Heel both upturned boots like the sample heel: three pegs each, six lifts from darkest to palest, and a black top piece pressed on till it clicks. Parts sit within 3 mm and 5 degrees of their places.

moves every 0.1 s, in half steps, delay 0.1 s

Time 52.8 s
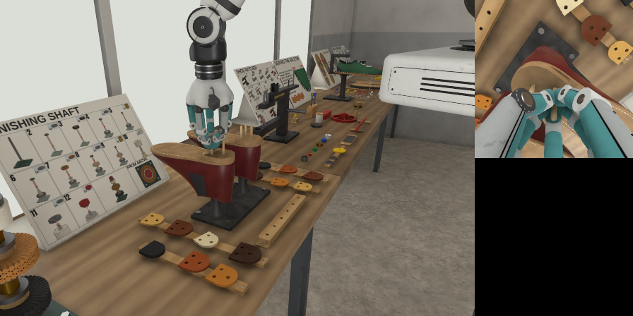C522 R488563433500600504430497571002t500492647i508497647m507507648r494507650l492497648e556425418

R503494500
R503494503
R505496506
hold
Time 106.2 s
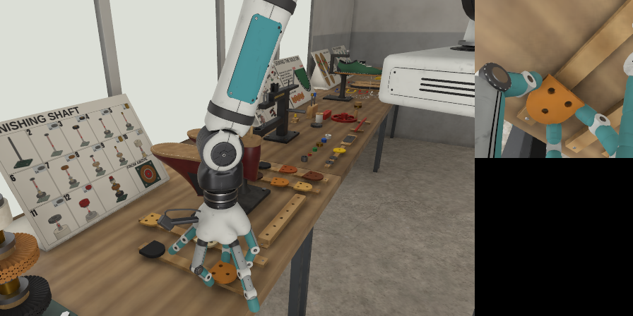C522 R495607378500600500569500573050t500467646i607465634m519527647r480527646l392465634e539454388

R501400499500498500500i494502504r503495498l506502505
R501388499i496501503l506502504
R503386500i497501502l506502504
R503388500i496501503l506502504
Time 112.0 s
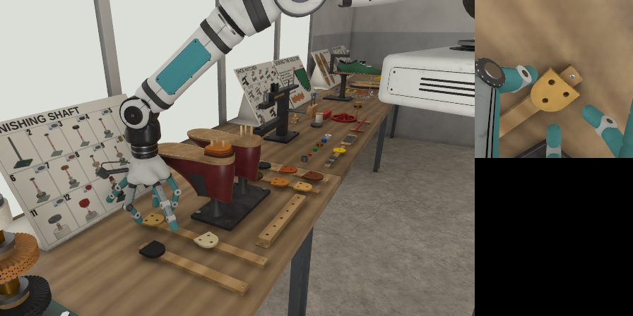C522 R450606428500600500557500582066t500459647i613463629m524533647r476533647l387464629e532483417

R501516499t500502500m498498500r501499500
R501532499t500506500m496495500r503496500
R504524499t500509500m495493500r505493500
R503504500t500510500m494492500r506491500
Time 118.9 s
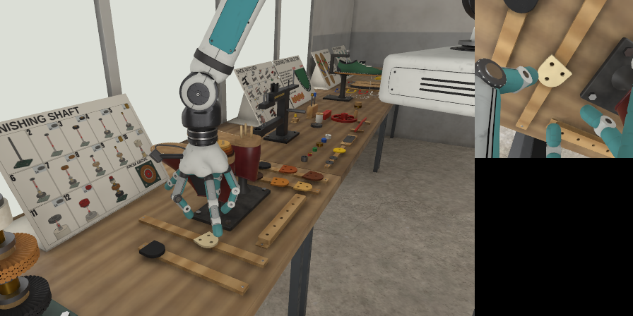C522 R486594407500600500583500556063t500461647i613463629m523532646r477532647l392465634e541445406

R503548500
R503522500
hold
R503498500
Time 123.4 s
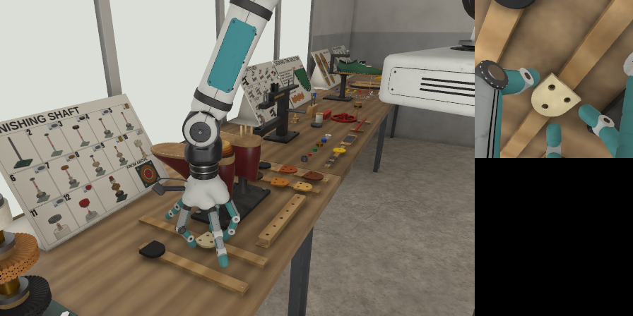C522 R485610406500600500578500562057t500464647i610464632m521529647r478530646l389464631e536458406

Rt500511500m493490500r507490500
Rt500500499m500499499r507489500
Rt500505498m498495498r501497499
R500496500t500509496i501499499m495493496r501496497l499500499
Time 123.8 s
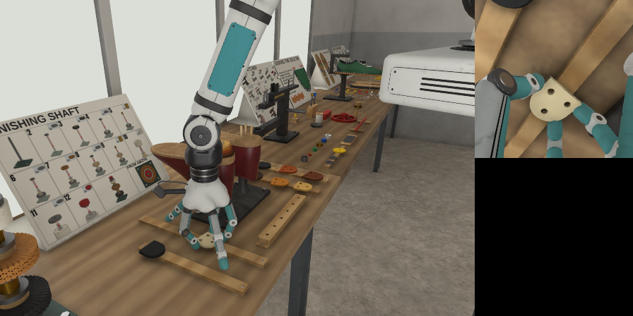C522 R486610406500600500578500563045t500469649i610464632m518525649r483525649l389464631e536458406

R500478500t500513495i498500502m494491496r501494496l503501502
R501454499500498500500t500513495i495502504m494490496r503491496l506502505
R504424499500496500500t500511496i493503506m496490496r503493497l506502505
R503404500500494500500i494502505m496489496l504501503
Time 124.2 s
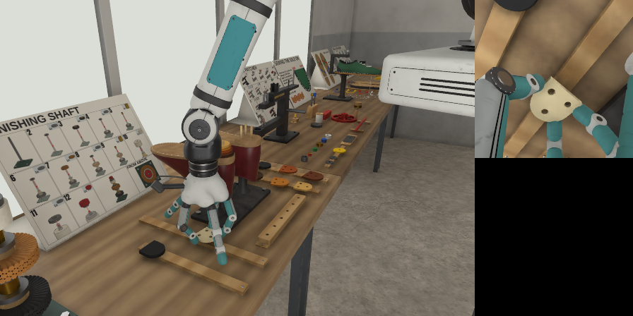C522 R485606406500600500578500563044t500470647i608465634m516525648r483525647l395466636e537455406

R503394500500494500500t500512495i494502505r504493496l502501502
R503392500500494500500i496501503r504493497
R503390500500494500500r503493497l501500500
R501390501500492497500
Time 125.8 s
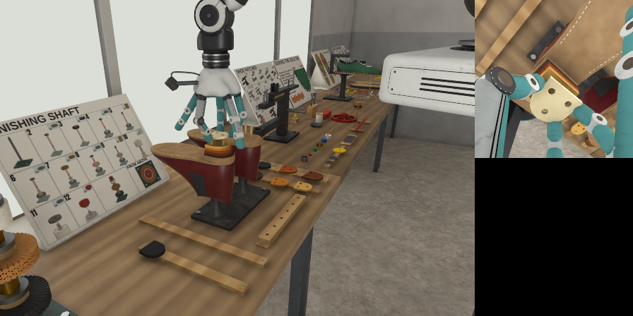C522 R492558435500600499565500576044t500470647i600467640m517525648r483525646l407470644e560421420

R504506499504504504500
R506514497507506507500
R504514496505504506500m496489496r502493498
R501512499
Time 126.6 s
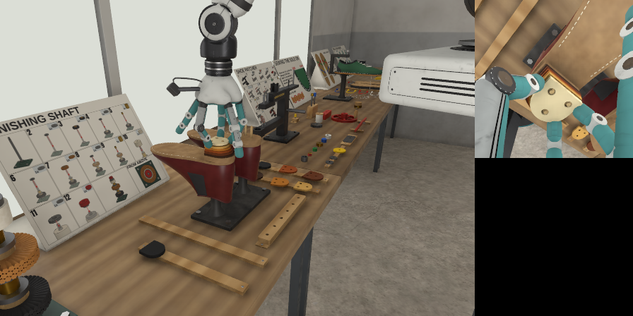C522 R491562435497600503567500574044t500470647i600467640m517525648r483525647l407470644e559422419

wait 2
R503500500t500506498m498494498r501496499
Rt500499500m500499500r500499500
Rm500501500r500501500
Rm501501500r499501500
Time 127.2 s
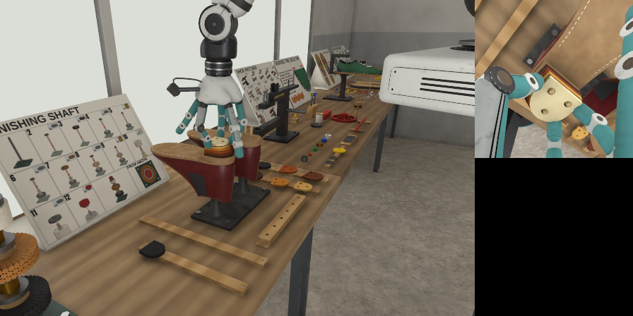C522 R492562435497600503567500574046t500469648i600467640m517525648r483525647l407470644e559422419

Rt500500499r499501500
R503496500t500499500m501501500r499501500
R501478499497500497500t500495500i501500499m503504500r497504500l499500499
R496462493495500494500t500492499i506498495m505506499r494507500l490497493
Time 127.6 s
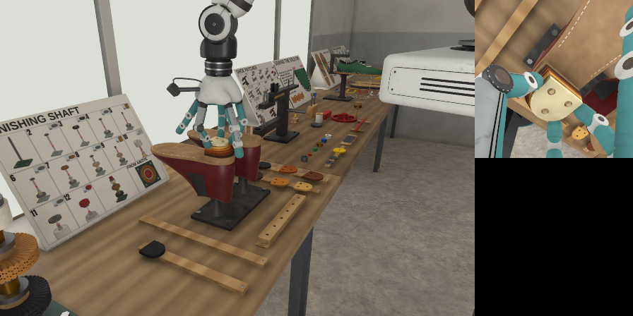C522 R492561435497600503567500574049t500467647i600467640m518527648r482527647l407470644e559422419

R475464469496502496500t500494499i505498496r495505500l488496492
R451478442i512496490m503502499r498502500l487496491
R437492427499502499500l489497492
R433500423l492498493
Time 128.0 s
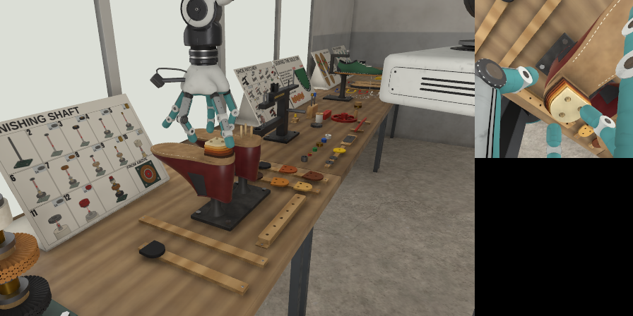C522 R484555426500600501568500574063t500461647i605466636m523532647r477532647l394466635e558422416

R433502423i504499496
R435502424500502503500i504499497l498499498
R435506424i503499498l498499498
R437516427499502501500t500501500l496499496
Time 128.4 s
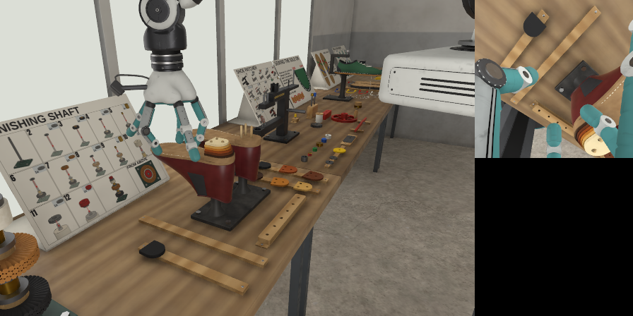C522 R468556410500600501569500573063t500461647i608465634m523532647r477532647l390464632e550430409

R449542441i504499496l498499498
R464570457
R481590476
R496598493
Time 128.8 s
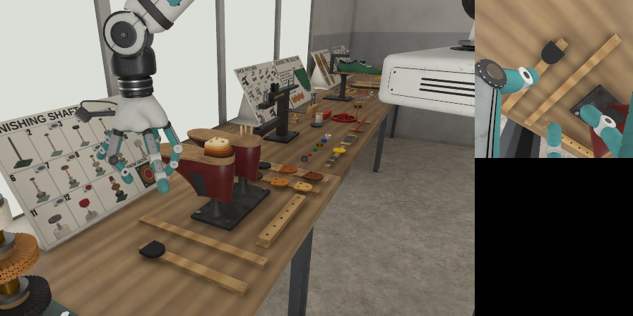C522 R457568398501600500569499572062t500462647i612464630m523532647r477532647l387463629e542444403

R503600500
R504600502
R504598502
R503590500
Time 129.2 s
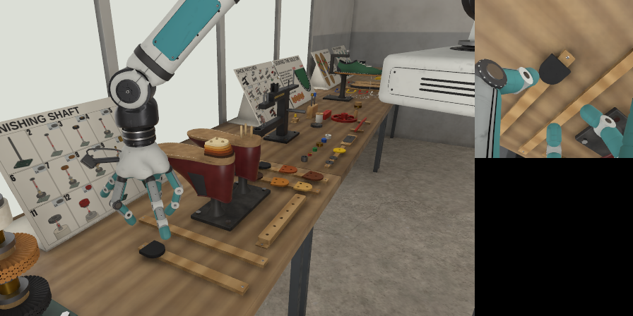C522 R457591398501600500569500572062t500462647i612464629m523532647r477532647l387463629e535459402

R503570500
R504546499
R503520500
R503504500
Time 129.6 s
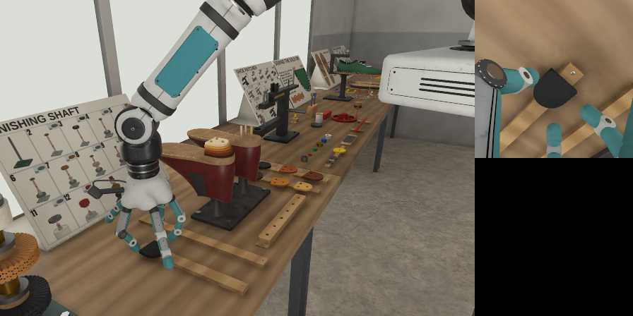C522 R457605398500600500569500572062t500462647i612464629m523532647r477532647l387463629e533472402

hold
hold
R503516500t500502500m499498500r501498500
R503532500t500505500m497496500r503495500
R504526499t500508500m495493500r505493500
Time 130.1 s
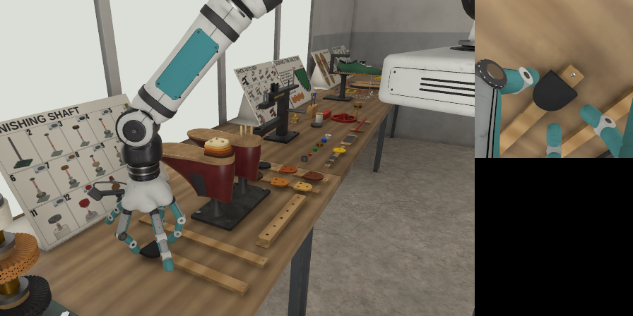C522 R457606398500600500569500572061t500462647i613464629m523531647r477531647l387463629e532474402

Rt500510500m493491500r506492500
Rt500511500m493491500r507491500
Rt500501500m498498500r504495500
Rt500503497i499500501m498497497r502497497
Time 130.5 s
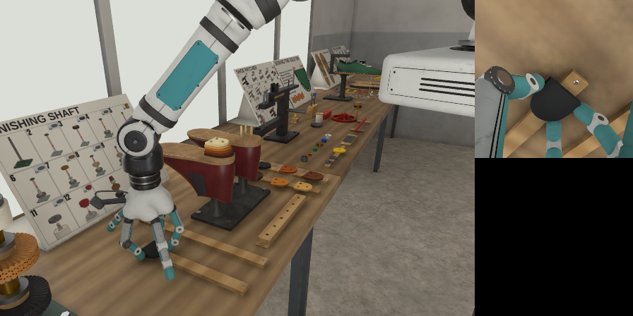C522 R457610398500600500569500572045t500470648i613464629m518525648r482525648l387463629e532477402

R503494500t500507496i495501504m496494496r503495496l503501503
R503476500t500511495i494502505m496494496r503494496l507502506
R503454500i494502505l507503506
R503426500i494502505l506502505
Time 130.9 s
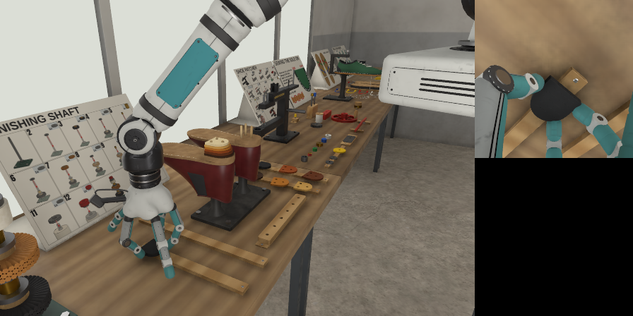C522 R457608398500600500569500572043t500470647i609465632m517524646r483524646l390464632e532475402

R503406500500498500500i494502505m497493498l506502505
R501394499i494502504m498493498l506502505
R503392500i494502504l506502504
R503390500501498499500i494502504l503501502
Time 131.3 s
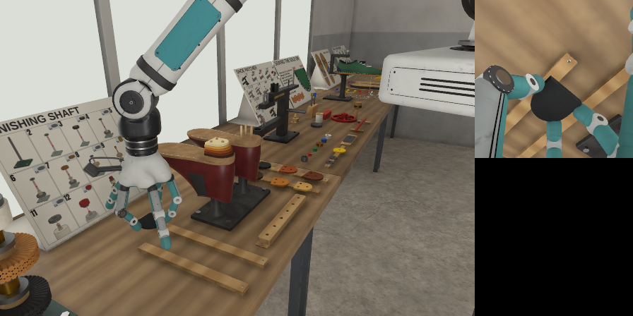C522 R457590398499600500568501573043t500470646i602467638m517524646r483524646l397467638e535460402

R503392500i493502504
R507394505i493502504l503501501
R518400517499498499500
R536420537i495502502r502493497l504501502
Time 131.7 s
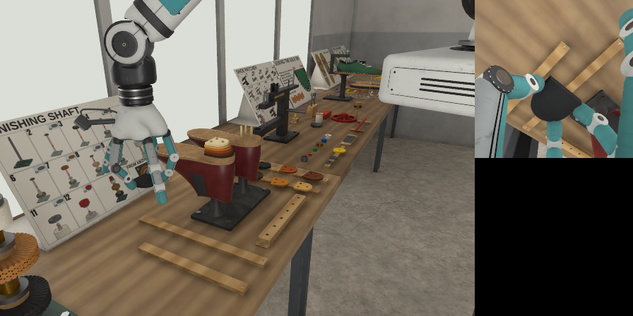C522 R457566398499600500568500574043t500470646i594469643m518524646r483524646l402468641e541444402

R555446558500498500500l505502503
R567476571m497493497r502494498l506502503
R572496577501498499500
R574506579
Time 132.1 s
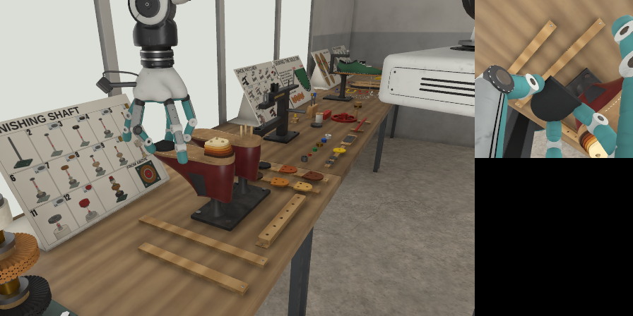C522 R468554410499600500567501575043t500470646i589471645m518524646r483524646l408470644e550430408

R571506579500498500500
R570506574
R566506570501498499500
R552506555
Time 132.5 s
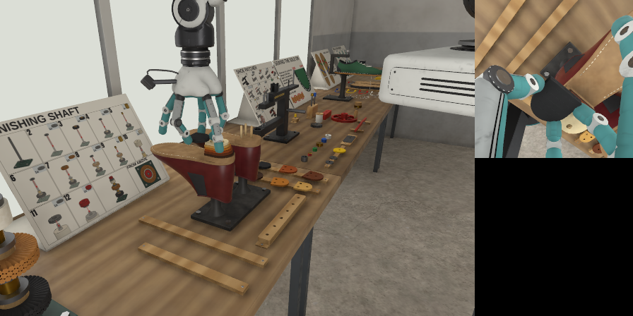C522 R483556426499600500566501575043t500470646i589471645m518524646r483524646l410471645e557423416

R536504537
R519500518
R507496505500500500500m498492498r502493498l501500500
hold
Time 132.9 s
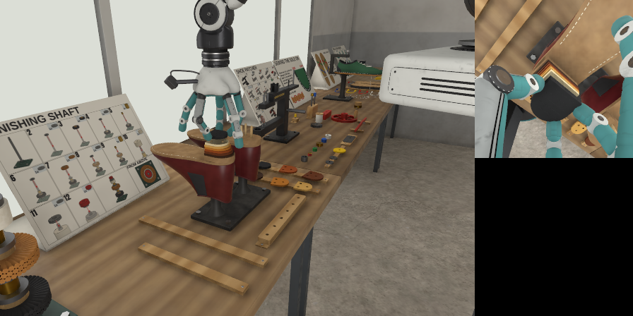C522 R491557435500600500565500576043t500470646i589471645m518524646r483524646l410471645e560421419

hold
R504506499501504501500t500512495i502499500m496491496r503492497l498499499
R504514499503506503500t500519491i503499499m492485493r507486494l497499499
R504514499500504503500t500523488m490482490r509483491
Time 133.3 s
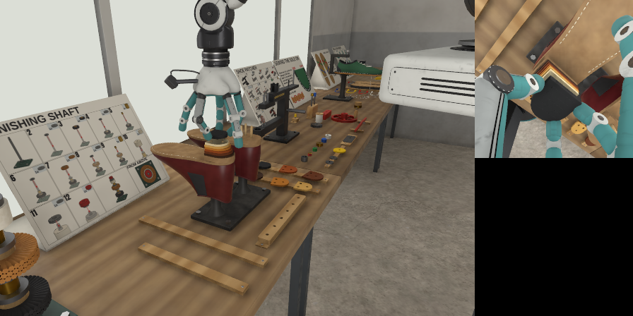C522 R491558435499600500566500575043t500470646i590471645m518524647r483524646l411471645e560421419

R503512500t500524487i499500500m490482490l500500501
R504510502m490482490r509483491
R500510500l502501501
R501514499t500523488l500500499
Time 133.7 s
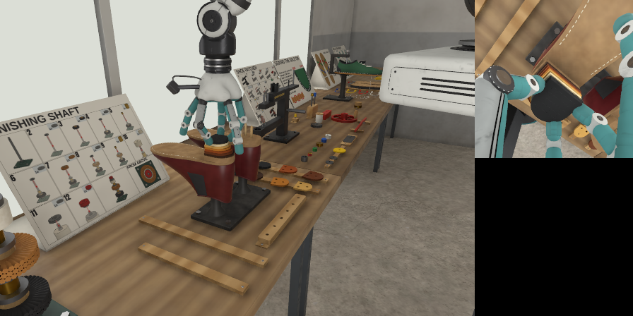C522 R492561435498600500567501574041t500471646i590471645m517523646r484523646l409470645e559422420

R503516500
Ri499500500m492480490l501500500
Rm488483491r512484491
R500506500
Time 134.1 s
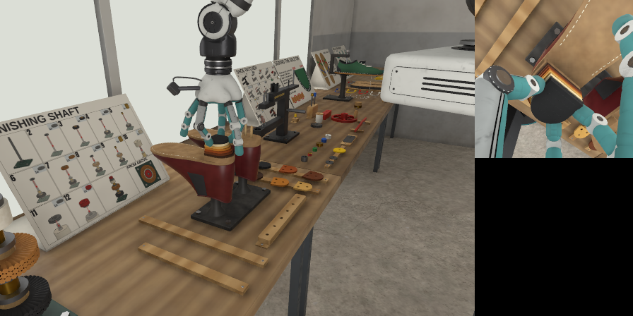C522 R492561435498600501567501574041t500472646i589471645m516524646r483523646l410471644e559422420

R500498500
R501492501
R501488501
R501488501m490481490r511482490
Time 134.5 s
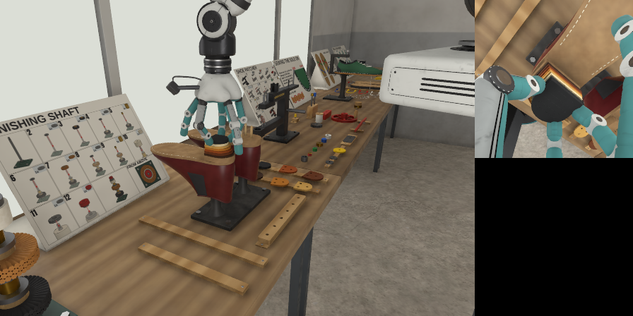C522 R492561435499600500567501574041t500472645i589471645m515525646r484524646l411471645e559422420

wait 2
R500494500t500512495m495490496r506491496
R500496500t500501500m500500501r501500500
Rt500499500m500501500r500501500
Rm500500499
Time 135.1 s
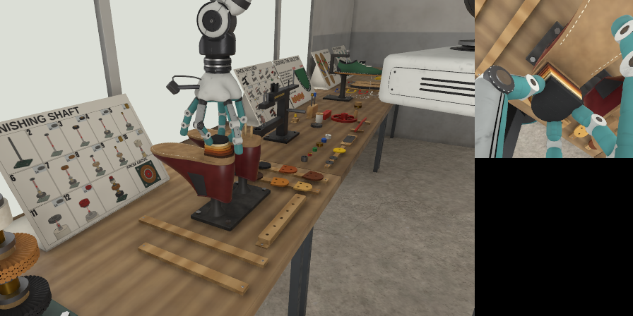C522 R492560435498600500567501574043t500471646i589471645m516525647r483524647l411471645e559422420

R503498500t500500499m501500499r500500499
R503496500t500499499i502500499m501500499r500500499l498500499
R504476502t500495500i504499498m504504500r497504500l496499498
R506456503500498497500t500490500i514496493m508507500r494508499l487496492
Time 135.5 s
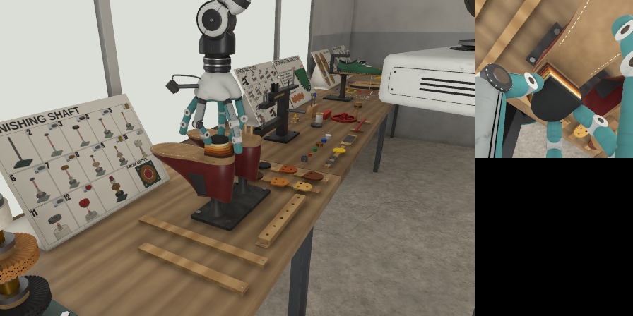C522 R491560435498600500567501574047t500469646i590471644m517527646r482526647l410471645e559421420

R509454513500482497500t500488501i514495492m508508500r493509500l484495490
R511464525500460497500t500489501i513496491m507508500r493508500l485495490
R517480536500438497500t500494500i511496491l489496492
R522492545499420499500i509497493r498503500
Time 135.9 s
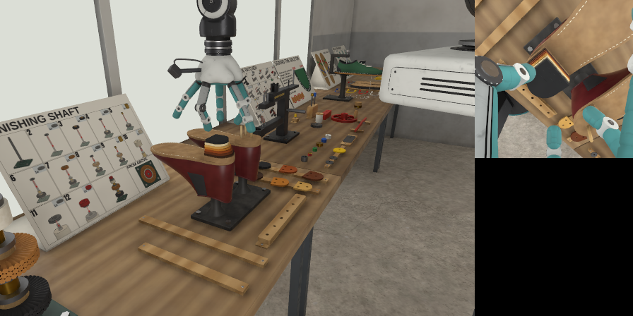C522 R493551439500600500550500587073t500455647i605466635m525536646r474535646l393465634e564417420

R524496551500414500500l496499496
R523498552501414501500m501500500
R523500552500412500500
R524500551501412499500
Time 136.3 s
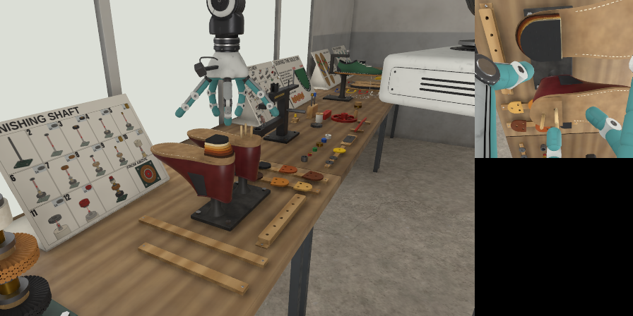C522 R497551450500600500488500599076t500454646i613463629m527537646r473537646l389464630e566417425

R524498551501414499500
R523498552500414500500
R523500552500412500500
R523500552501412499500
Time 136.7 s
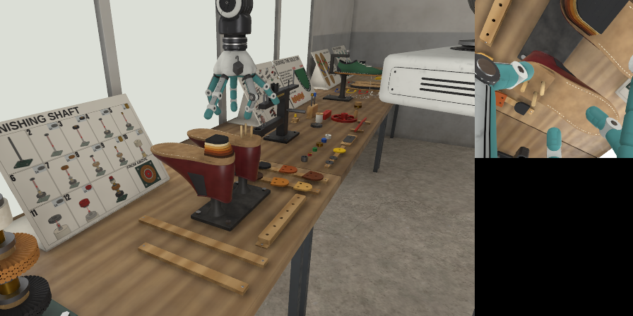C522 R502551461500600499429500571076t500454646i612463630m527537646r473537646l388464629e568417430

R521498551503412500500
R521498551501414501500
R524498551500414500500
R524500551501412499500
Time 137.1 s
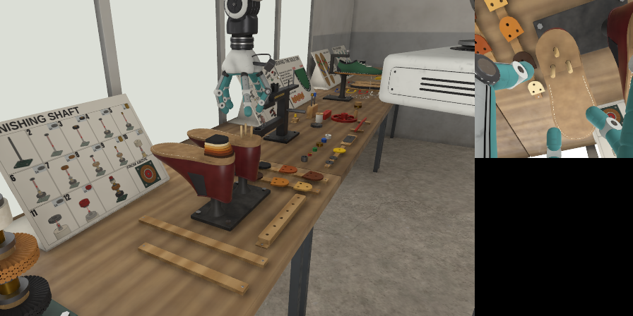C522 R507551473500600500401500512076t500454646i612463630m527537646r473537646l388464629e570417435

R524500551501412499500
R523500549500414500500
R522502548500414500500
R520508544501414499500
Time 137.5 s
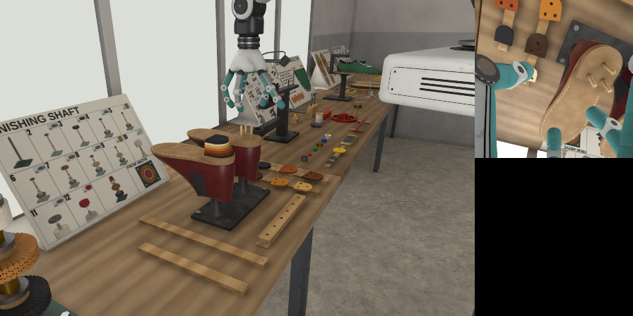C522 R511552484500600499414500449076t500454646i612463630m527537646r473537646l388464629e572419440

R518518538503422500500
R514530530501434501500
R512556522500446500500
R508582512500456500500
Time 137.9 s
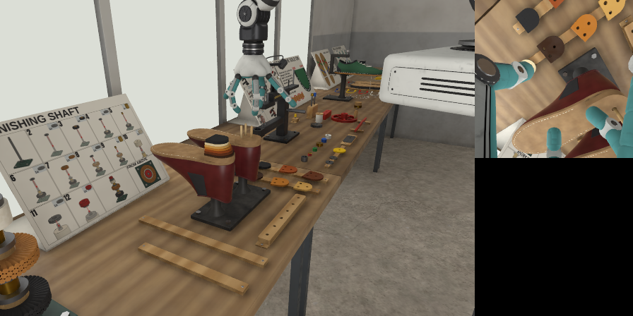C522 R514557492500600500454500411076t500454646i612463630m527537646r473537646l388464629e571422445

R504598504500474500500
R503602500
R504604499
R503602500
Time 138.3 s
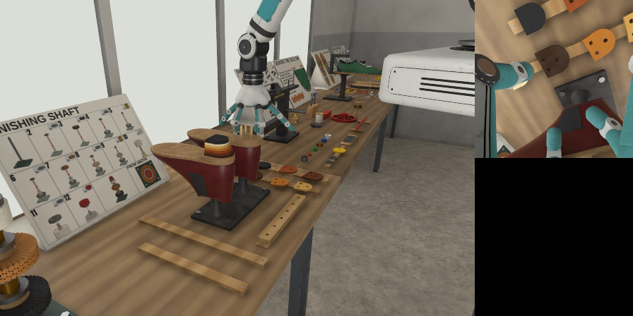C522 R515579492501600499469499405076t500454646i612463630m527537646r473537646l388464629e564434452

R503600500
R502598496503500500500
R503574497
R503546500
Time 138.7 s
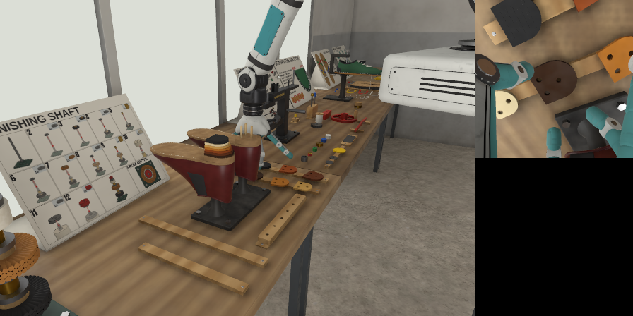C522 R515601492501600499469500405076t500454646i612463630m527537646r473537646l388464629e557450458

R503520500
R503506500
hold
hold
